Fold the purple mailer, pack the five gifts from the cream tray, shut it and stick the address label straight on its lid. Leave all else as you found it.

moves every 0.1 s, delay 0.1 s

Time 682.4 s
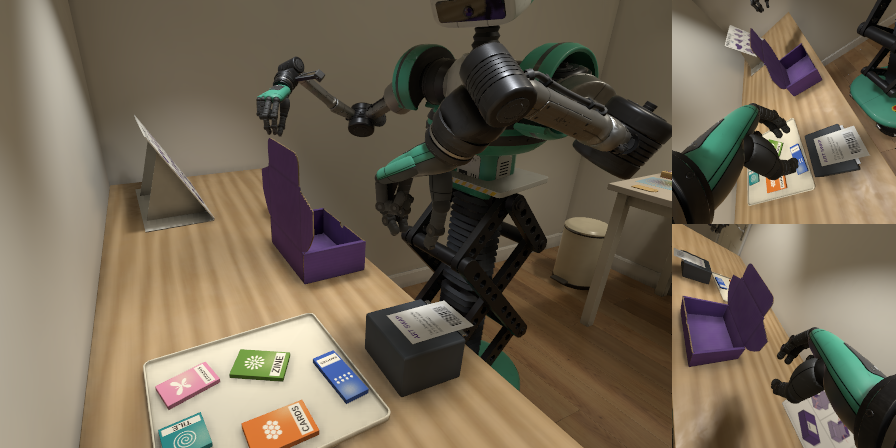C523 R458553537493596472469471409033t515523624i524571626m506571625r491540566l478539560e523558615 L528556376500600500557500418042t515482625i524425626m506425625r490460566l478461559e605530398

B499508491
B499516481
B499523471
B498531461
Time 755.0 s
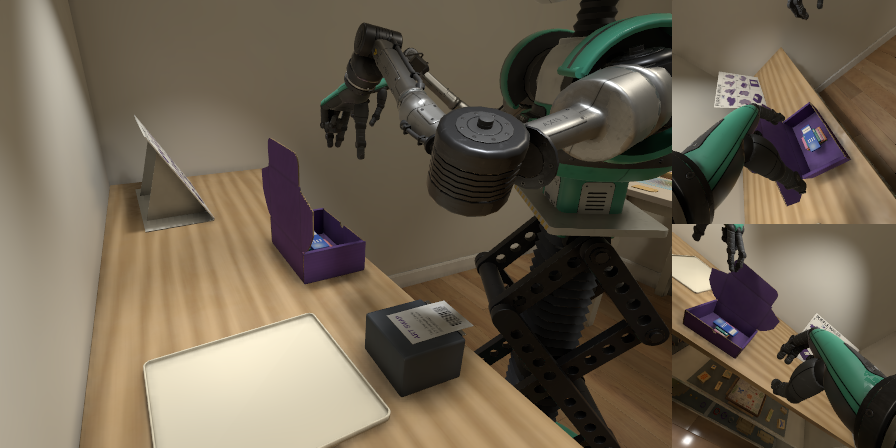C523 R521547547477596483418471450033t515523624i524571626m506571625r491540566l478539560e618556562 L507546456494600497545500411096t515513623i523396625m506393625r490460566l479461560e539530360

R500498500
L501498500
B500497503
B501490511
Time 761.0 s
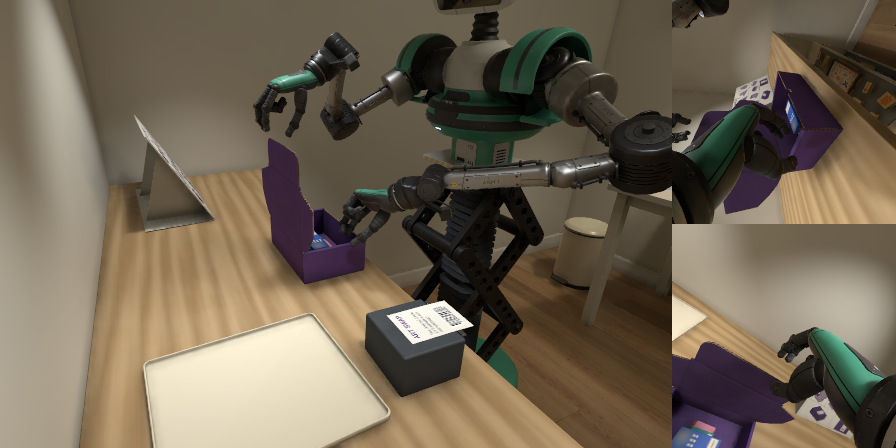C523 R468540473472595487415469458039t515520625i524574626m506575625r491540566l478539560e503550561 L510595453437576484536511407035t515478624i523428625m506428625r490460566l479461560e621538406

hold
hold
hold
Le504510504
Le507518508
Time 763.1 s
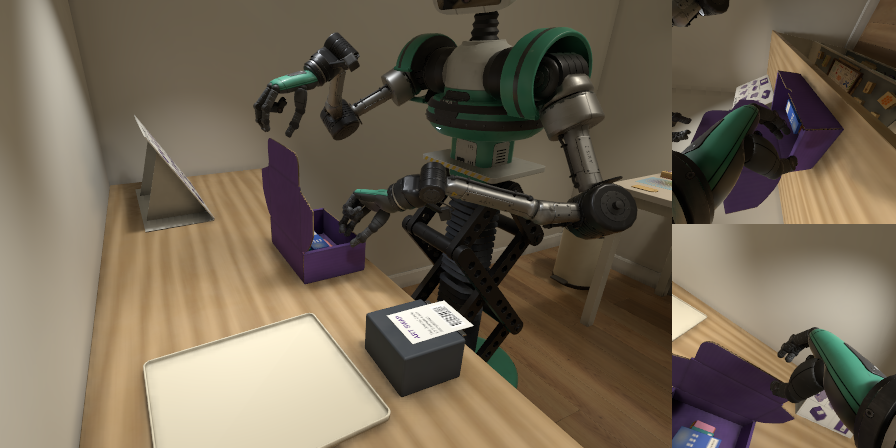C523 R468541473472595486415469458038t515521625i524573626m506574625r491540566l478539560e503550561 L509596453437576485536511407035t515478624i523428625m506428625r490460566l479461560e628573434

R500517501t500502500i500498500m500498500r499500500l501500500 L498515501
R500517501t500499500i500499500m500498500 L497513500
R501517500r500500501 L497514498
R501516500 L497513498
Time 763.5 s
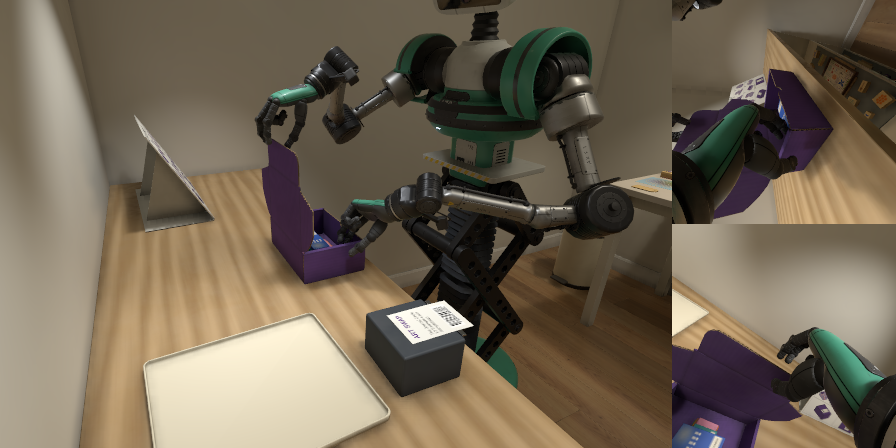C523 R469549473472595487415469458033t515523624i524571625m506572625r490540566l479539559e505554564 L508602453437576484536510407035t515478624i523428625m506428625r490460566l479461560e627574435

R500509500 L498508499
R500503500500500499500
hold
hold
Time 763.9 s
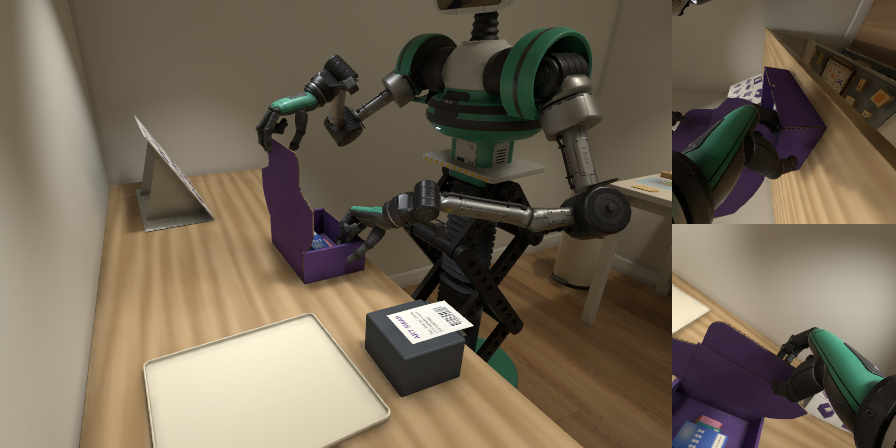C523 R469551473473595487414470458034t515523624i524571625m506572625r490540566l479539560e505555564 L508604453437576484536510407035t515478624i523428625m506428625r490460566l479461560e627574435

hold
hold
hold
L501500501
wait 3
Rt500505500i500495500m500495500 Lt500495500i500504500m500504500
hold
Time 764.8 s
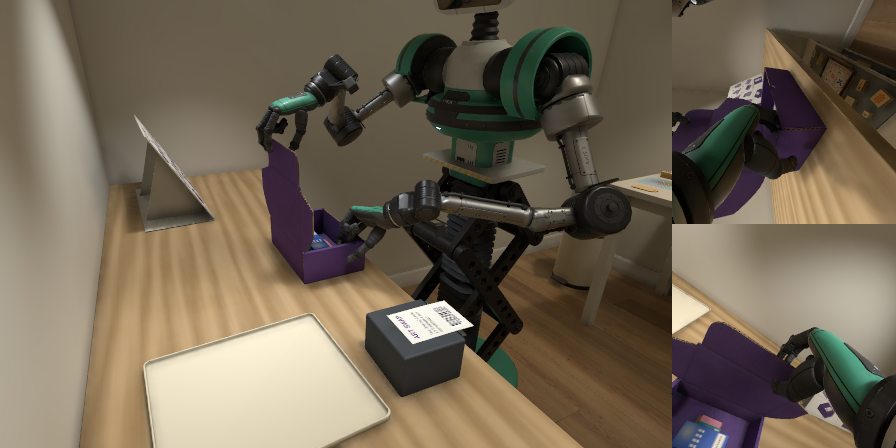C523 R469551473473595487414470458033t515523624i524571625m506571625r490540566l479539560e505555564 L508604453437576484536510407035t515478624i523428625m506428625r490460566l479461560e627574435

Rt500505500i500494500m500495500 Lt500495500i500504500m500504500
Rt500505500i500494500m500495500 Lt500496500i500504500m500504500
Rt500504500i500494500m500495500 Lt500496500i500504500m500504500
Rt500504500i500494500m500495500 Lt500496500i500504500m500504500
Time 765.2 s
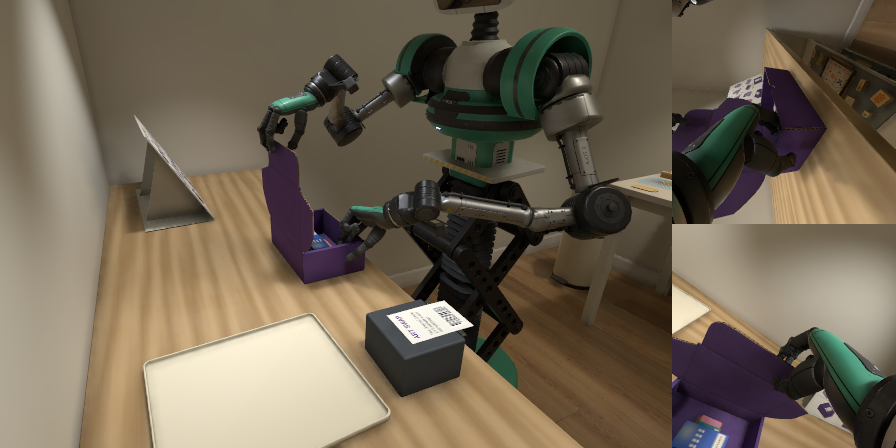C523 R469551473473595487414470458019t515529625i524563626m506564625r490540566l479539560e505555564 L508604453437576484536510407024t515472624i523434625m506433625r490460566l479461560e627574435

Rt500505500i500494500m500495500 Lt500496500i500504500m500504500
Rt500505500i500494500m500495500 Lt500496500i500504500m500504500
Rt500505500i500494500m500495500 Lt500496500i500504500m500504500
Rt500505500i500494500m500495500 Lt500496500i500504500m500504500
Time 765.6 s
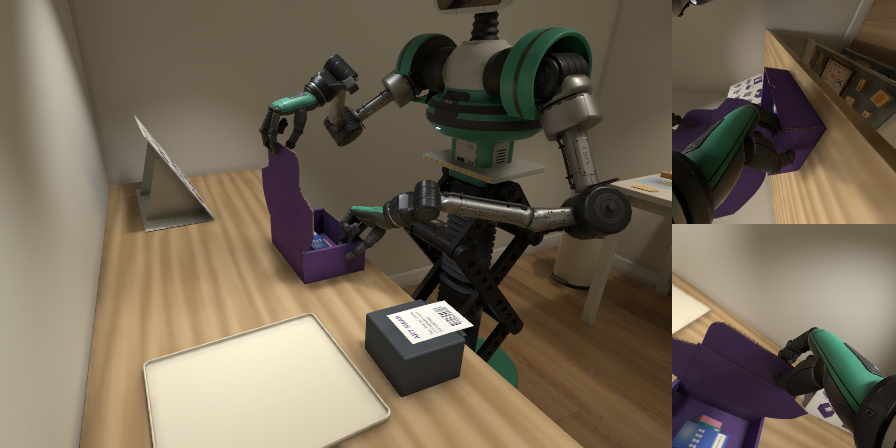C523 R469551473473595487414470458007t515535625i524556626m506558625r490540566l479539560e505555564 L508604453437576484536510407014t515467624i523438625m506438625r490460566l479461560e627574435

Rt500505500m500495500 Lt500496500i500504500m500504500
Rm500495500 Lt500496500i500504500m500505500
Rt500507498i498494498m500498499 Lt499500500m500505500
Rt502520491i496488495m500493495r500500497l500500498 Lt500493498i500503499m500503499r500500499l500499499
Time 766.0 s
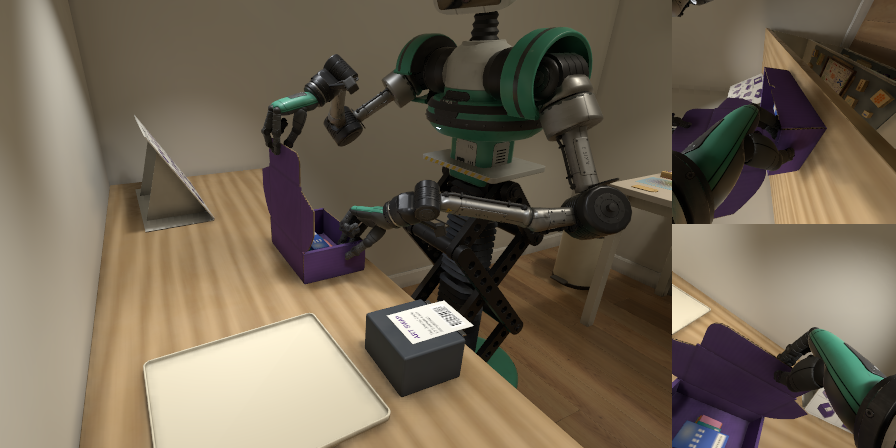C523 R469551473473595487414470458000t515538625i524553626m506553626r490540566l479539560e505555564 L508604453437576484536510407007t515465625i524442626m506443626r490460566l479461560e627574435

Rt504532484i495482492m499488492 Lt502479492i498509496m500508495r500500497l500500498
Rt504534482i495481491m499486492r500500497l500500497 Lt504468484i497514493m499513491l500500497
Rm499486492r500500497l501500497 Lt504467483i497515493m499515491r500500497l501500497
Ri497480491r500500497 Li497516493m499516492r500500497
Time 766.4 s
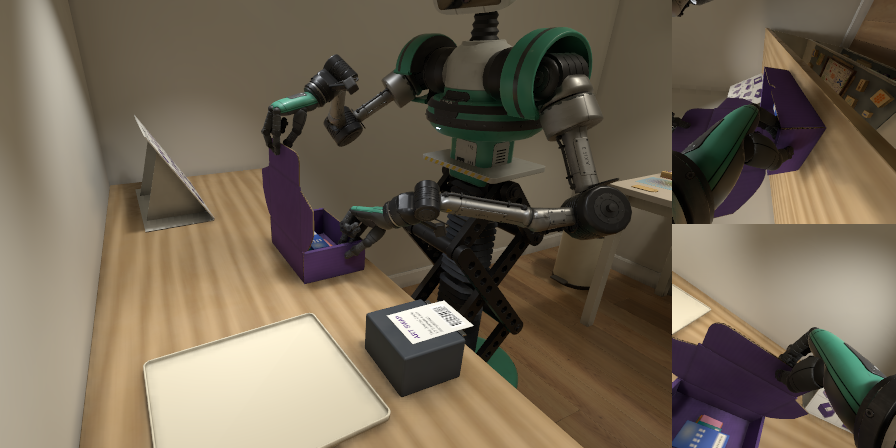C523 R469551473473595487414470458000t514540624i523552626m503552624r490540562l479539556e505555564 L508604453437576484536510407003t515461624i523443625m507443625r490460563l479461557e627574435

Rr500500497l501501498 Li497517493r500500497l501499497
Ri495481491r500500497l500500498 Lm497516491r500500497
Lm495517491r500500497l500500498
Rr500501497l500500498 Lt504469484r500499497l500500498
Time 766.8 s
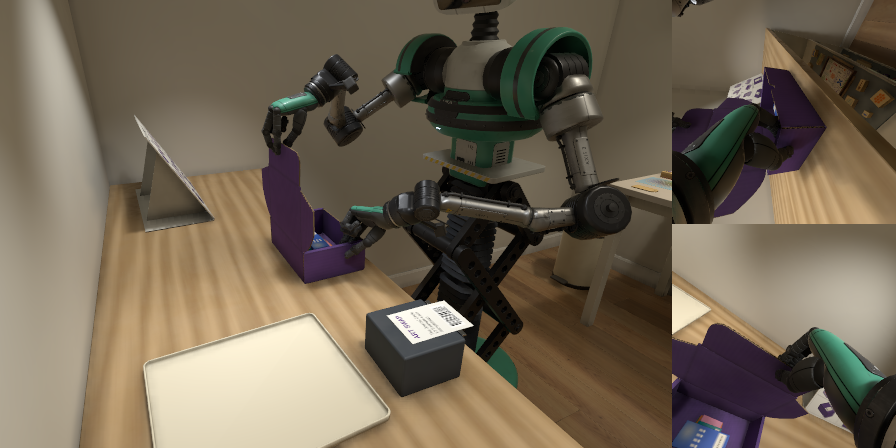C523 R469551473473595487414470458000t515539624i525551626m503552624r491540559l479539554e505555564 L508604453437576484536510407003t515461624i522443625m508443625r490460559l479460554e627574435

hold
hold
Rr499501499l500501499 Lr499499498l500499499
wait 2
Rr500501499l500501499 Lr500498499l500499499
R501500501498500504500 L500500500
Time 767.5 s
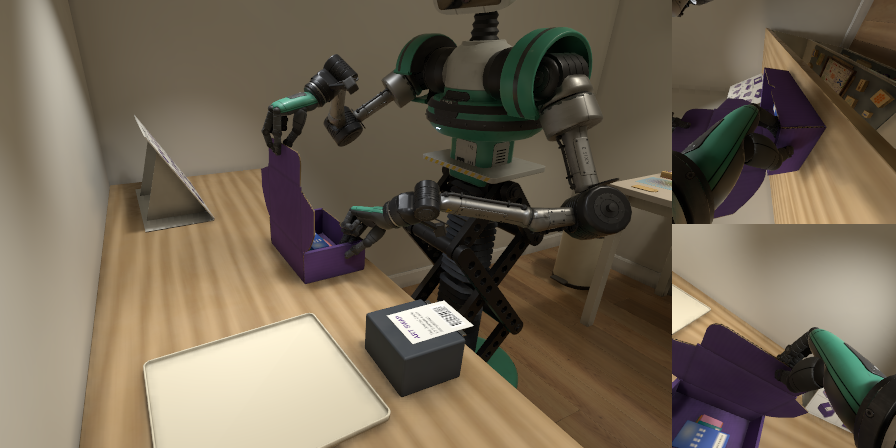C523 R469551473473595487414470458000t515539624i525551626m503552624r490541557l478541552e505555564 L508604453437576484536510407003t516461624i522443625m509443625r490458556l478459552e627574435

R502501502495500511500 L500501500
R503503502493500516500
R503506502492500517500 L500501500
R503508502491499517500e506510523
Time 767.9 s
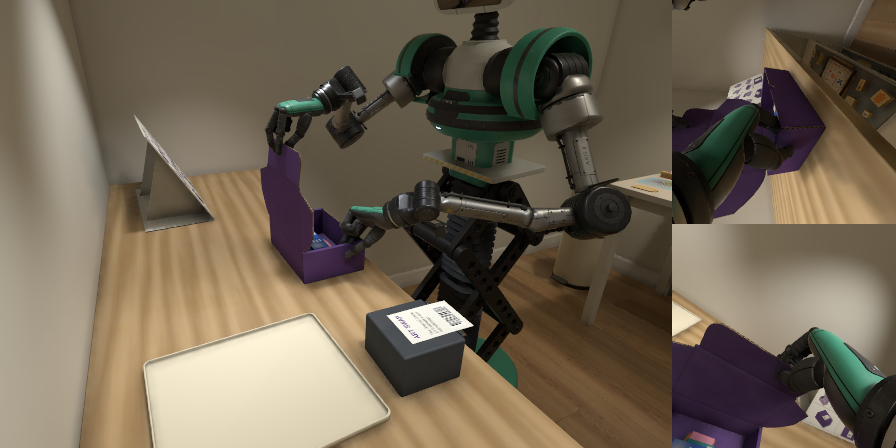C523 R469551473452585477424447463000t515539624i525551626m503552624r490542556l478542551e508559571 L508604453437576484536510407003t516461624i522443625m509443625r490457556l478458551e627574435

R502510501492499517500t504534482i493481490r500501500
R501512501492500517500 Lm496518490
R500513501492500517500
R500515501492500517500
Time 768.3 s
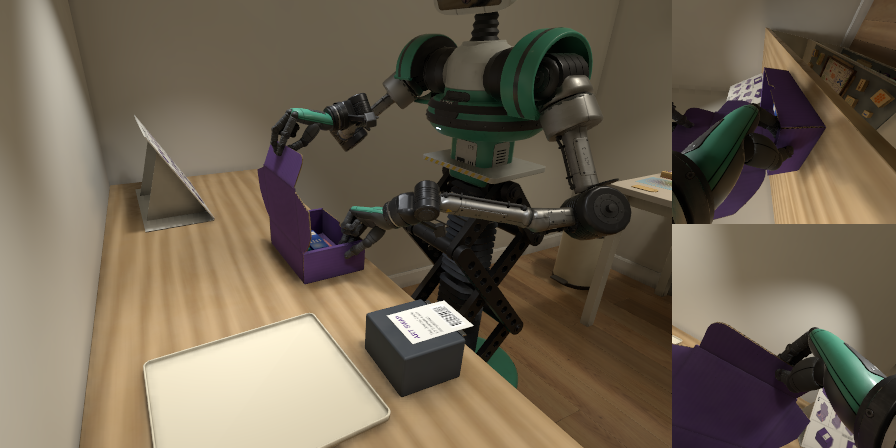C523 R470553474435569468438428470000t515541624i524552626m503553624r490543556l478542551e511563579 L508604453437576484536510407003t515461624i522443625m507443625r490457556l478458551e627574435

R500516501492500517500t504532484i494479490m502485492 L500501500
R500518501492500517500e509507511
R499519500492500517500
R499520500492500516500t503530484i494477489m499485492
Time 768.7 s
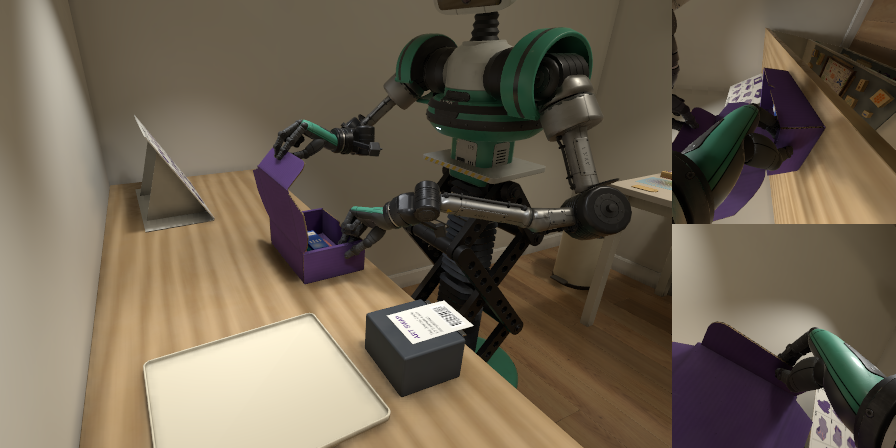C523 R470557474420545461459411480000t515541624i524553626m506553625r490543556l478542551e515567583 L508605453437576484536510407003t515461624i522443625m507443625r490457556l478458551e627574435

R500521500493500515500
R500522500493500514500
R499521500494500514500m497488493
R499518499496500510500
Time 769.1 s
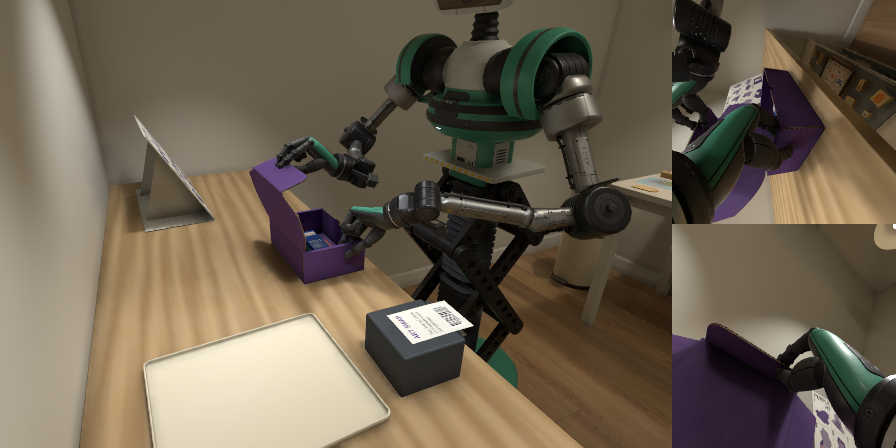C523 R470563474412522457481402491000t515541624i523552626m509552624r490543556l478542551e518570582 L508605453437576484536510407003t515461623i522443625m507443625r490457556l478458551e627574435

R500511499498500505500
Lt506470485
hold
R501501500502500497500
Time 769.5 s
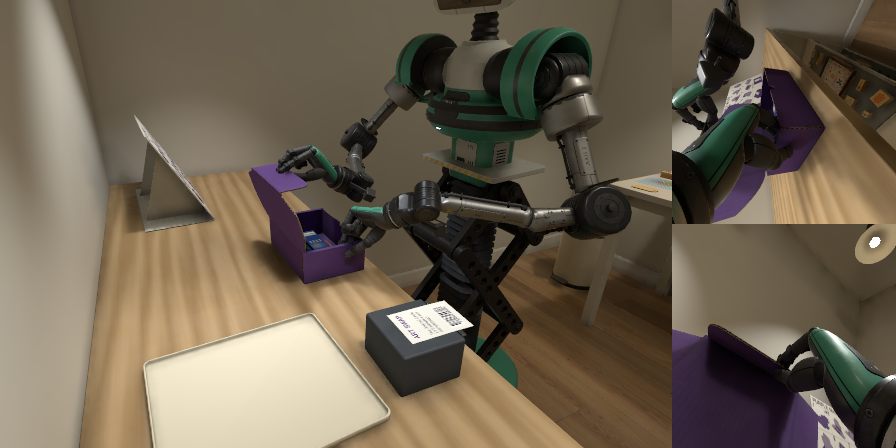C523 R470564474411516457486401493000t515540624i523552626m509552624r490543556l478542551e518570581 L508604453437576484536510407003t515461624i522443625m507443625r490457556l478458551e627574435

R503497502504500493500t503532483i495479490
R506493503505500490500
R507491503505500490500
R507491503506500489500e498497506
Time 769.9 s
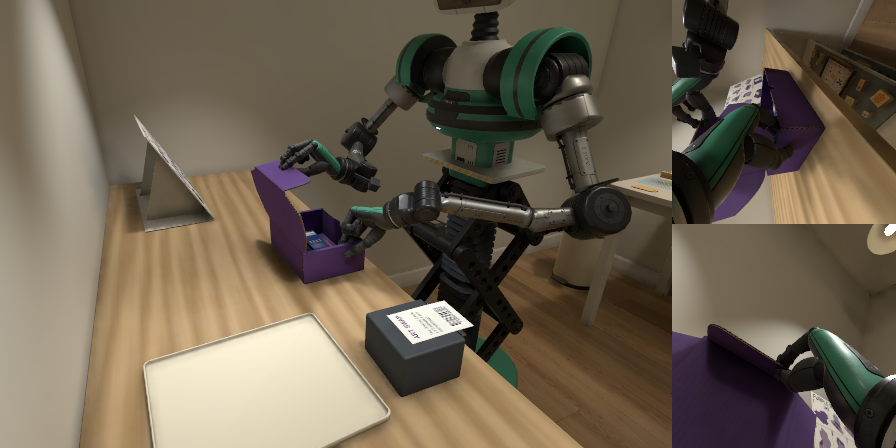C523 R472561475414528457475404488000t515540624i524552626m509552624r490543556l478542551e519570585 L508604453437576484536510407003t515461624i522443625m507443625r490457556l478458551e627574435

R507491503506500489500
R508490503506500489500
R508490503506500488500
R507493503505500490500
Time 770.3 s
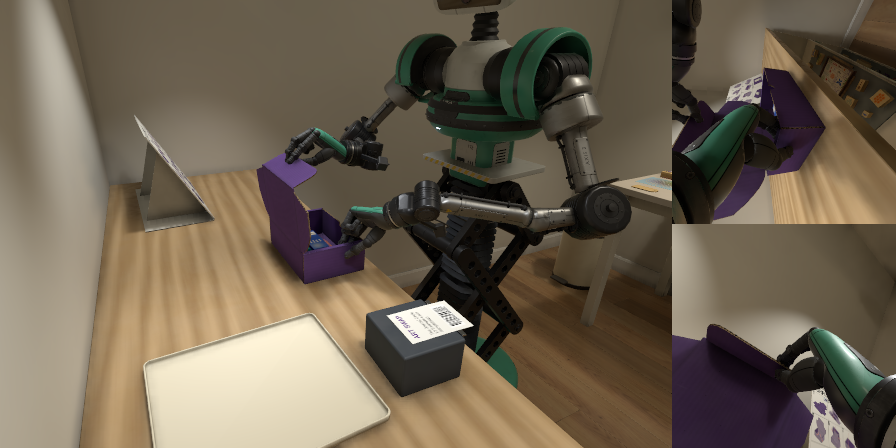C523 R476558477420546460459411480000t515540624i524551626m509552624r490543556l478542551e518569586 L508604453437576484536510407003t515461624i522443625m507443625r490457556l478458551e627574435

hold
R501499500
R500500499501500500500
hold
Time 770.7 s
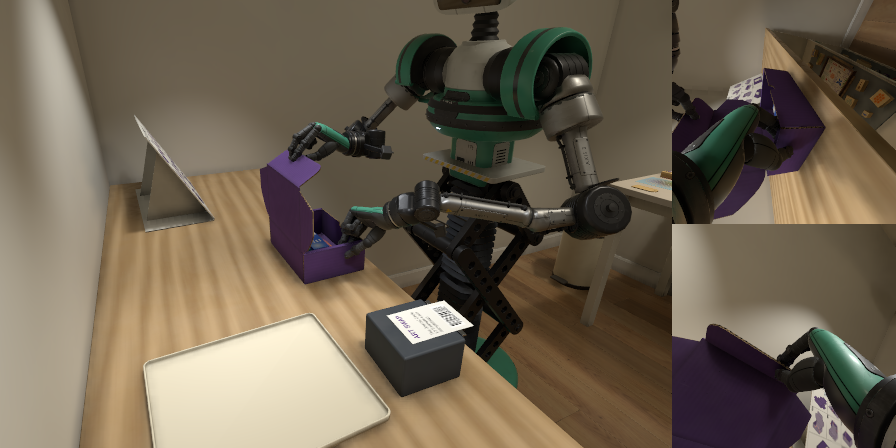C523 R477557477422550462455413478000t515540624i524551626m509552624r490543556l478542551e518569586 L508604453437576484536510407003t515461624i522443625m507443625r490457556l478458551e627574435

hold
R504500502t502517493i497490496m498494497 L500500500t503484494i500508497m499509496
R507499504500499500500t500501500i500499500m500499500 L500499500t499500500i500501500m500501500
R505499503t500499500i500501500m500501500 Lt500501500i500499500m500499500
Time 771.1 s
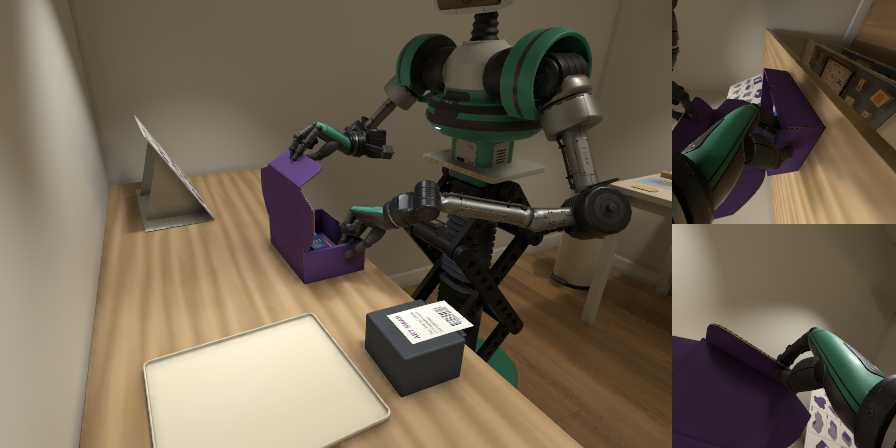C523 R478557478423550461455413478000t515539624i524552626m509552624r490543556l478542551e518569587 L508604453437576484536510407005t515463624i523442625m506443625r490457556l478458551e627574435

R503499501500499500500t500499500i500502500m501502500 L500497500t500501500i499498500m500498500
R508494504t500499499i500503500m500502499 L504487502t500501499i499498499m500498499
R514490508t500499499i501507501m501503500 L507477504501499501500t500502500i499498500m500498500
R515488512t500493499i500514499m500508500r500500503l500500502e500498508 L508474505502497500500t500509500i500492500m500492500r500501504l500501503
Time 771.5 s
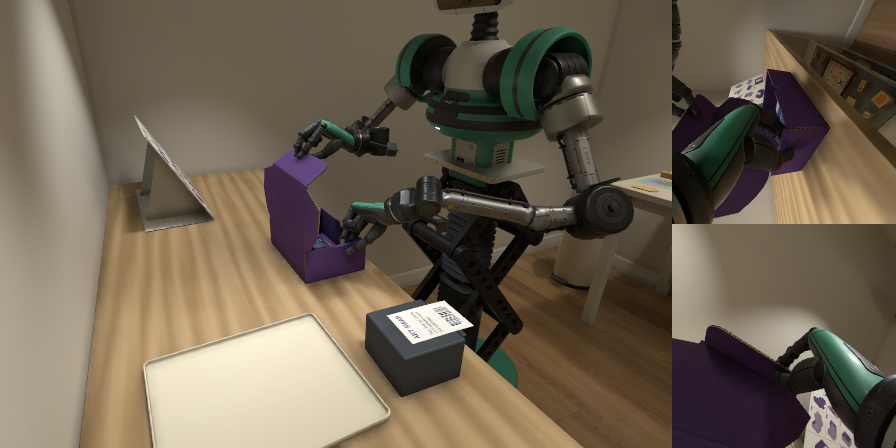C523 R483554480423550460455413477004t515535624i524553627m509556624r490543556l478542551e519569589 L510598454437576484537511408011t515465624i521439625m507439625r490457556l478458551e629573434

R512490516498500498500t500486499i502521497m500513501r500499504l500499503e500496512 L507476503504496499500t500514500i501486500m500487500
R505495521497500495500t500483500i500521497m498517501r500497505l501498506 L503480499508495499500t500515500i502487500m500487500r500502507l501502506
R498500525496499494500t500488501i500514500m499513501r500498505 L500486496512493499500e501504505
R493503527495499493500t500495500i499505501m498508500r500500504l500500503 L497489493514491498500r500499503l500500503e500506508
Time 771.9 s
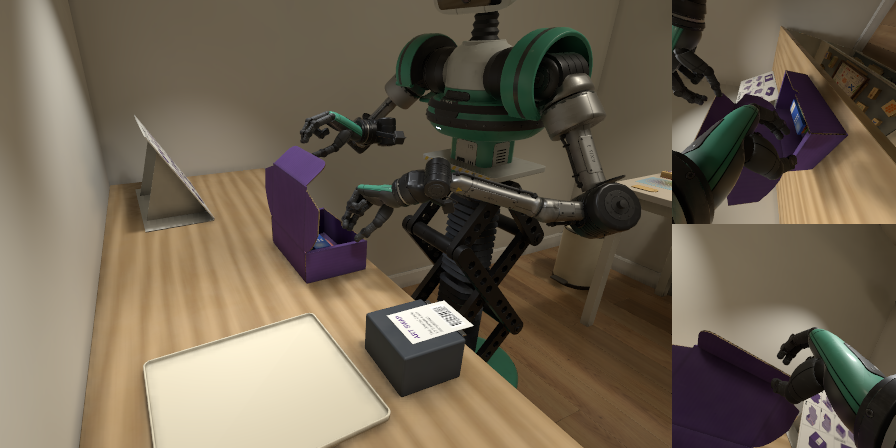C523 R485553488426553458451415480039t515520624i524575625m508572625r490540562l479540556e519567597 L511591454439579488544520412039t515480624i523426625m507426625r490459563l479461557e630573435

R489504527494499491500t500499500m498503500r500501503l500500502 L497490492516490498500r500500502l500500502
R484504523493499491500r500500502l500500502 L497489491516489498500r500500502l500500502
R481506519493499491500r500500502 L497491490516489498500
R481506518494499491500r500499501 L498492489516490498500r500501501
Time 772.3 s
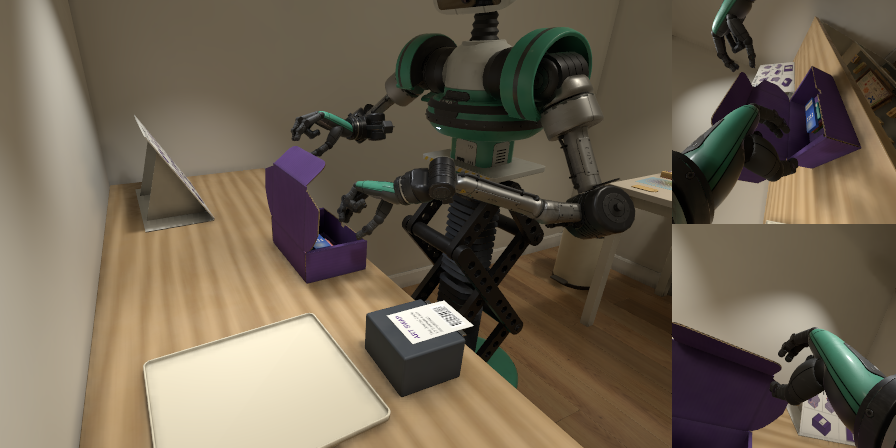C523 R479555498434557451440421487042t515519624i523575625m506575625r490541565l479540559e521560610 L510587451443582498557538427042t515482624i523425625m507425625r490459565l478461559e630575438

R482507518494499491500r500499501l500499501 L499493488516490498500r500501501
R485508518494499492500e501480522 L500493488516489498500
R488508518494499492500 L500493487516489498500
R491508517494499491500 L501494485516490498500
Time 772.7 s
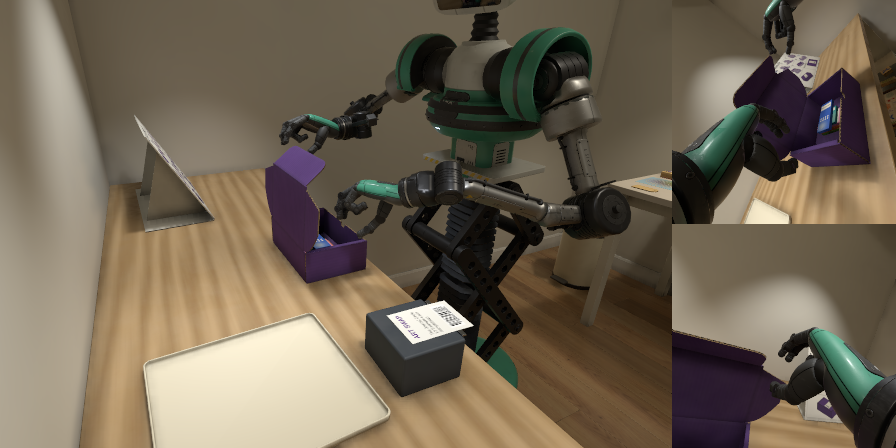C523 R472558506443560444431428493042t515519624i523575625m506575625r490540566l478539560e522552620 L510584446445583510569551448042t515482624i523425625m507425625r490460566l478461559e631577440

R493509516494499491500 L502494485516490498500
R495509516494499492500 L502495485516489498500
R496510516494499492500 L501494485516489498500
R498510516494499491500 L501494484516489498500
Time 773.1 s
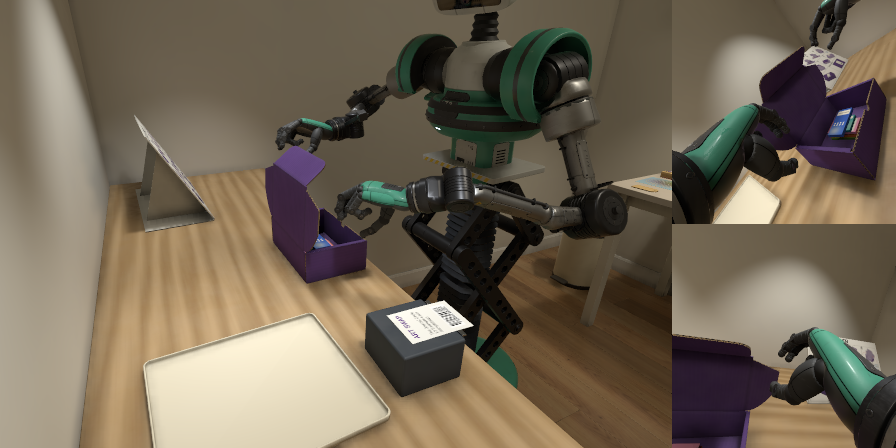C523 R470562512452561437422437498042t515519624i523575625m506575625r490540566l478539560e524544628 L511581440445581522577559473042t515482624i523425625m507425625r490460566l478461559e632578443

R498510515494499491500 L502495485516489497500
R494509513494499491500 L502495485516489497500
R490509512494500491500 L502495485516490498500
R489509509494499492500 L501495486516490498500
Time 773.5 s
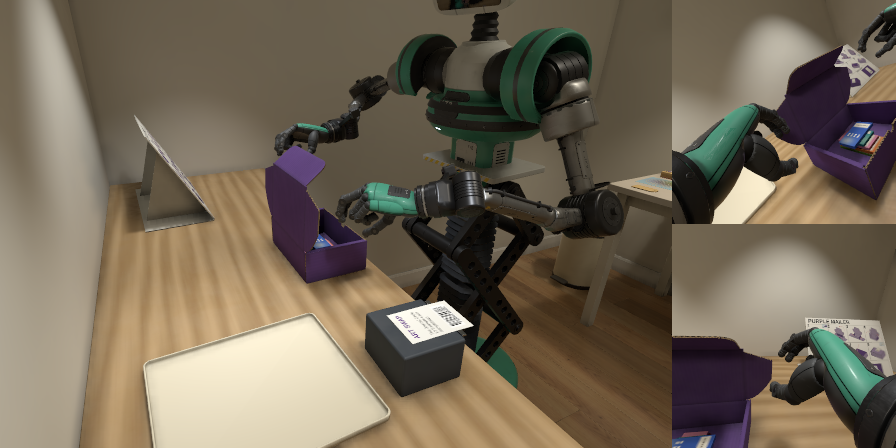C523 R468567518461561431414448502042t515519624i523575625m506575625r490540566l478539560e526536632 L511579433444577532581559500042t515482624i523425625m507425625r490460566l478461559e632579446

R488508507494499492500 L499496487515489498500
R488507505494499491500 L496497489515489498500
R489506502494499491500 L495497490516489498500
R489505498494499492500 L492498491516489498500
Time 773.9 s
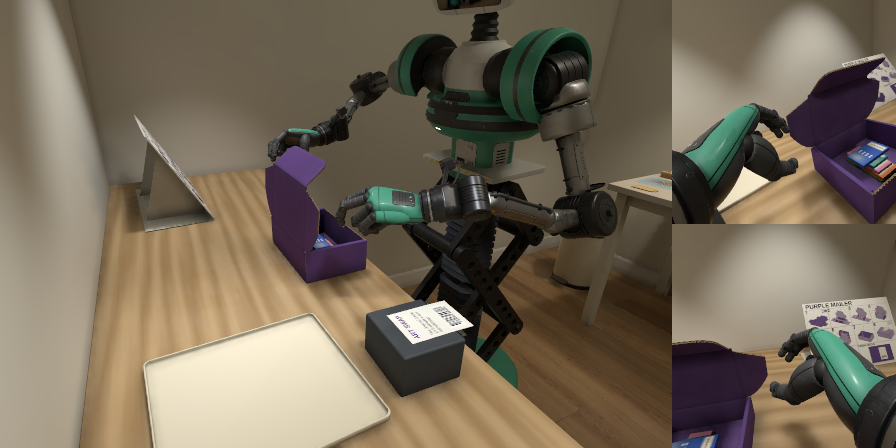C523 R463570520470559425408460505042t515519624i523575625m506575625r490540566l478539560e526534633 L510577429441570541581553527042t515482624i523425625m507425625r490460566l478461559e631581449

R488504496494499492500 L490499493516489498500
R488504496494499492500 L490499494516490498500
R488504496494499492500 L490499494515490498500
R488504495494499491500 L490499494515489498500
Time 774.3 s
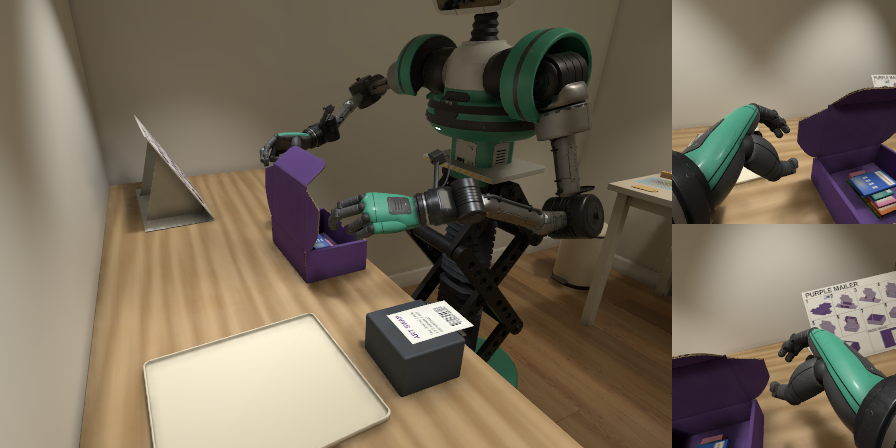C523 R459572518479554419404472506042t515519624i523575625m506575625r490540566l478539560e525537631 L506576426436561547576540551042t515482624i523425625m507425625r490460566l478461559e626583452

R488504495494499491500 L490500495516489498500
R488504495494499492500 L490500494516489498500
R488504496494499492500 L490499494516489498500
R489504495494499491500 L490499495516490498500e489502505
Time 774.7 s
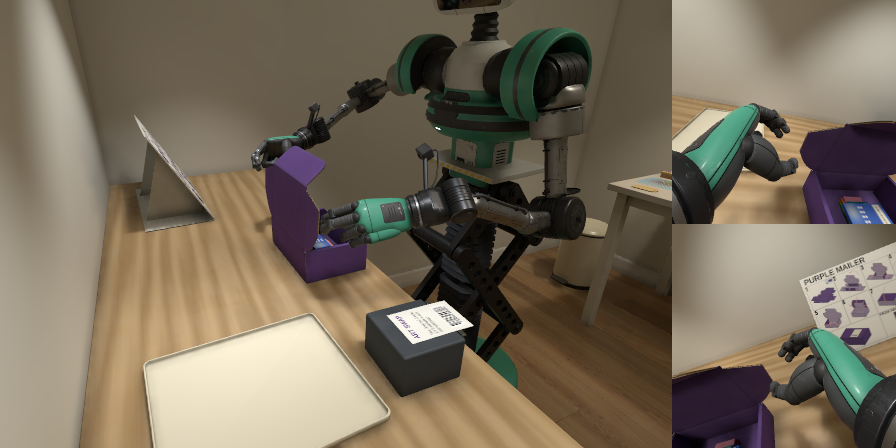C523 R454574515487549414401485506042t515519624i523575625m506575625r490540566l478539560e523540629 L501576423430551550567523571042t515482624i523425625m507425625r490460566l478461559e620586458

R489504495494499491500 L489499495516490498500e491500500
R489504495494499492500 L490500494515489497500e493499498
R489503496494499493500 L491499494514490498500e495499496
R493502498496500495500 L494499497509494499500e497499496
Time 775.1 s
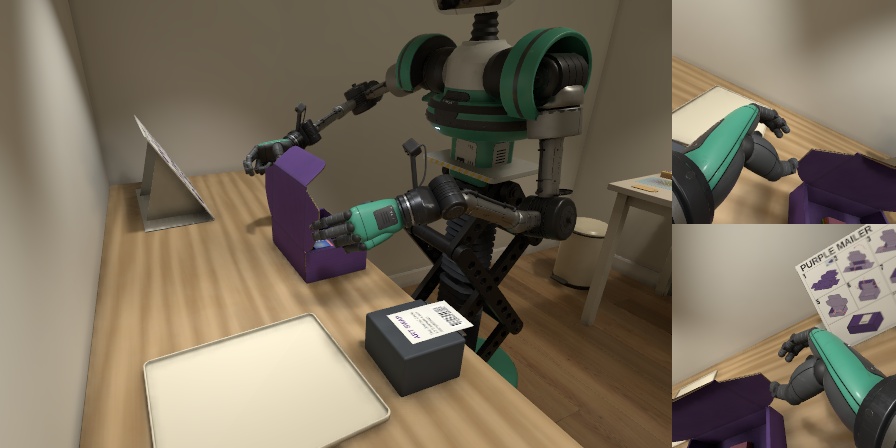C523 R448575513495541409400499505042t515519624i523575625m506575625r490540566l478539560e520541626 L496575421424541550555501583042t515482624i523425625m507425625r490460566l478461559e617585457

R498501499499500498500 Le499500498
hold
hold
hold
hold
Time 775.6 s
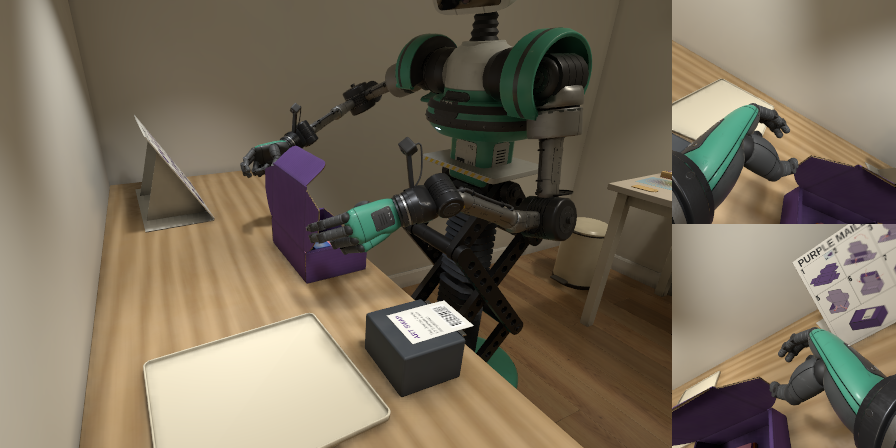C523 R448575513495541409400500505042t515519624i523575625m506575625r490540566l478539560e520541625 L496575421423541549554500584042t515482624i523425625m507425625r490460566l478461559e616585456

R505500494 L498500508
R511500487 L495500517e502500503
R513500484 L494500521e504499500
R513499484 L495499520e502501503
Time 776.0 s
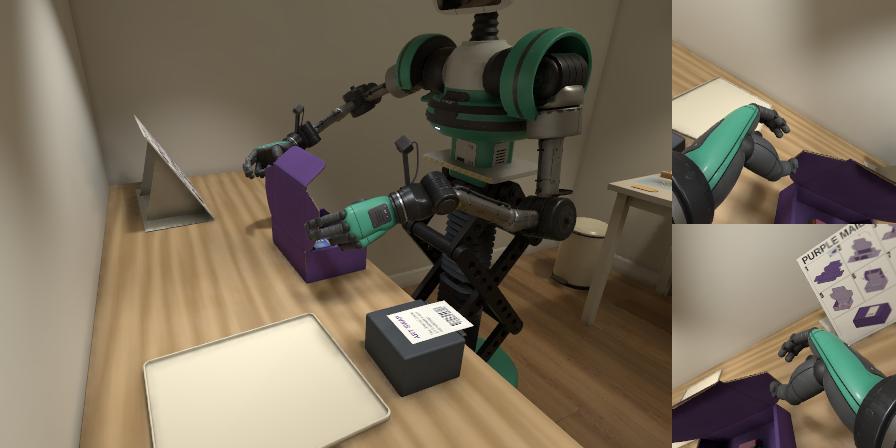C523 R452575508495541409400500505042t515519624i523575625m506575625r490540566l478539560e520544624 L494575426423541549554500584042t515482624i523425625m507425625r490460566l478461559e617585457

R513500485e498507494 L495500519e499502508
R512500486e498506494 L494500518e499501505
R507499491 L496499512e500500501
hold
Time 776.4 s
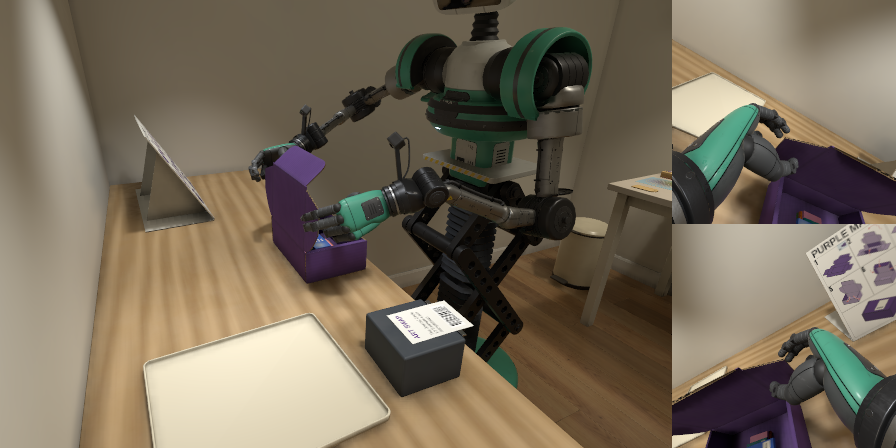C523 R456575503495541409400500505042t515519624i523575625m506575625r490540566l478539560e519547621 L492575433423541549554500584042t515482624i523425625m507425625r490460566l478461559e617586459

R501499499
hold
hold
Le508495483
Le514489467
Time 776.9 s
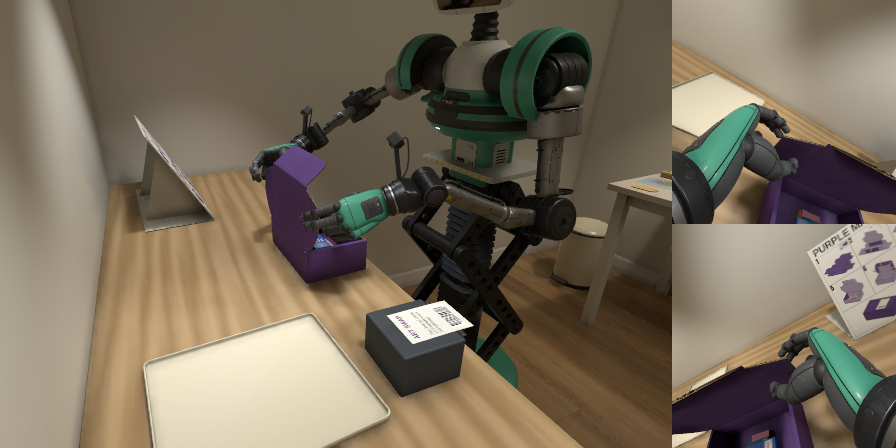C523 R457575502495541409400500505042t515519624i523575625m506575625r490540566l478539560e519547621 L492575433423541549554500584042t515482624i523425625m507425625r490460566l478461559e618585456

Le515486462
L501499500e513484463
L500499501500501500500e511482464
L500500501e509480466
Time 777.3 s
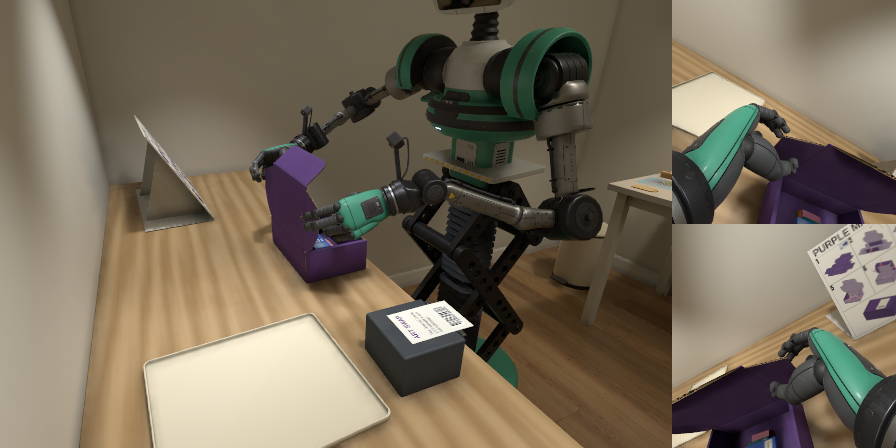C523 R457575502495541409400500505042t515519624i523575625m506575625r490540566l478539560e519547621 L492575433423541549554500584042t515482624i523425625m507425625r490460566l478461559e624578441

Le508478468
Le506478470
Le504478473
L501500500501501500500e502477475
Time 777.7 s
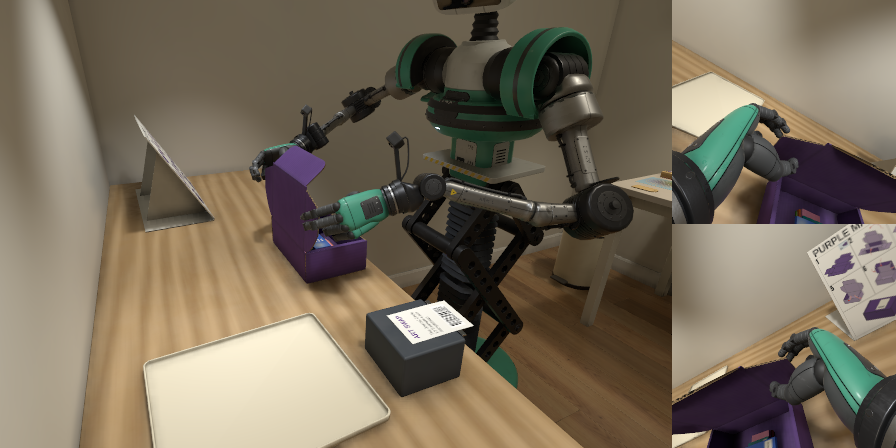C523 R457575502495541409400500505042t515519624i523575625m506575625r490540566l478539560e519547621 L492575433423542549554500584042t515482624i523425625m507425625r490460566l478461559e626569428

Le501477476
Le500477478
Rt500504500i500496500m500496500 Lt500496500i500504500m500505500e499482484
hold
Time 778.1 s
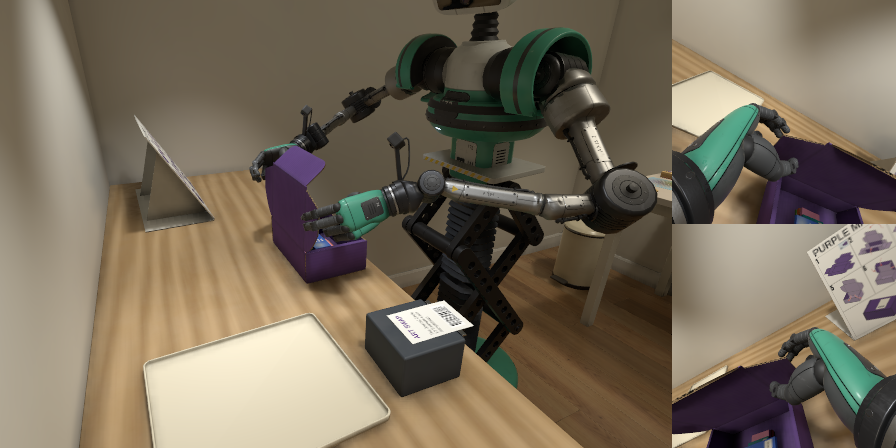C523 R457575502495541409400500505042t515519624i523575625m506575625r490540566l478539560e519547621 L492575433423541550554500584042t515482624i523425625m507425625r490460566l478461559e626560419

Rt500504500i500496500m500495500 Lt500496500i500504500m500505500
Rt500503500i500496500m500496500 Lt500496500i500504500m500505500
R500500500t500503500i500496500m500496500 Li500504500m500505500
Rt500503500i500496500m500496500 Lt500497500i500504500m500505500
